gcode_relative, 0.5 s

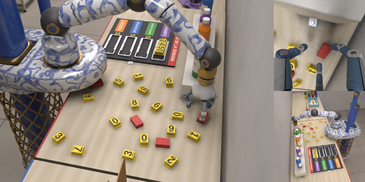R 648 -68 46, -1 0 -100, 95 -31 -1, 75, tips 0 -45 147, 39 23 146, -39 22 147. Base. Camera 601 -959 945, -17 71 -68, 97 22 0

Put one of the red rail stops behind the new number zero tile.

G91 G1 X0.7 Y-1.1 Z-18.2 A0.0 B0.2 C0.3 S74.6
